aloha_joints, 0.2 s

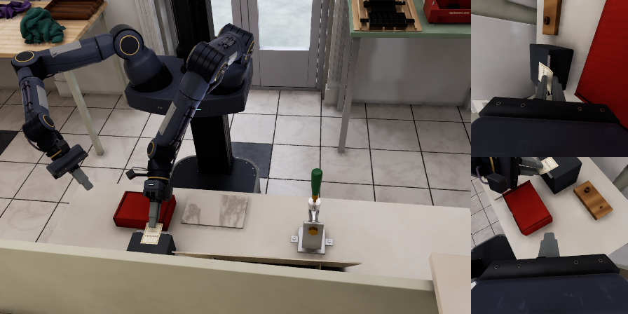R joints 52 72 71 86 -63 53 137, 586 -190 896, 27 56 -79, 90 -43 0, 0. L joints -10 72 7 87 37 -47 46, 668 36 843, 85 3 -53, -53 -1 -85, 9. Torso joints 548. Base. Camera 1373 472 1835, -70 -17 -69, -16 98 -7
[-0.181, 1.259, 0.121, 1.525, 0.653, -0.818, 0.809, 0.09, 0.907, 1.265, 1.245, 1.494, -1.106, 0.923, 2.395, 0.00, 0.548, 0.000, 0.000, 0.000]

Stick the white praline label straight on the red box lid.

[-0.181, 1.257, 0.120, 1.528, 0.652, -0.819, 0.810, 0.06, 0.907, 1.265, 1.245, 1.494, -1.106, 0.923, 2.395, 0.00, 0.548, 0.000, 0.000, 0.000]
